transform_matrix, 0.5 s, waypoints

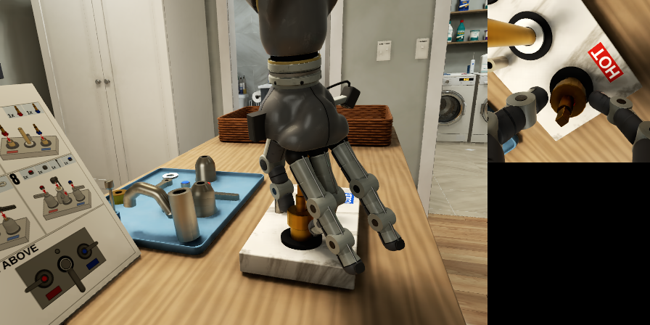R 451 117 921, 2 -17 -99, -81 58 -11, 44, tips 0 -35 176, 30 124 157, 0 32 178, -30 125 157. Base. Camera 327 537 1117, 43 -86 -28, -90 -43 -5
matrix: -0.588 -0.809 0.016 0.451 -0.799 0.577 -0.172 0.117 0.130 -0.114 -0.985 0.921; gripper: 0.044; thumb: 0.000 -0.035 0.176; index: 0.030 0.124 0.157; middle: 0.000 0.032 0.178; ring: -0.030 0.125 0.157
base: 0.000 0.000 0.000

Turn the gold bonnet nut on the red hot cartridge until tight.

matrix: 0.006 -1.000 0.015 0.451 -0.985 -0.009 -0.173 0.117 0.174 -0.014 -0.985 0.920; index: 0.030 0.124 0.158
